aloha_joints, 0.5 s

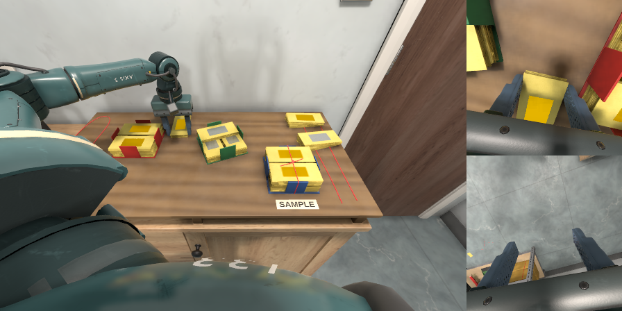R joints 115 100 -84 131 -72 115 -85, 252 -399 1039, 1 0 -100, 87 50 1, 76. L joints 79 80 -84 91 -92 86 -130, 417 492 876, -1 0 -100, -63 78 1, 56. Torso joints 348. Base. Head 35 45. Camera 96 47 1278, 58 41 -71, 57 -82 0
[1.376, 1.397, -1.468, 1.595, -1.604, 1.493, -2.264, 0.51, 2.007, 1.739, -1.461, 2.285, -1.260, 2.011, -1.483, 0.69, 0.348, 0.000, 0.000, 0.000, 0.610, 0.785]

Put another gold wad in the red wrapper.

[1.463, 1.416, -1.387, 1.611, -1.576, 1.663, -2.269, 0.48, 2.007, 1.739, -1.461, 2.285, -1.259, 2.011, -1.483, 0.69, 0.348, 0.000, 0.000, 0.000, 0.610, 0.785]
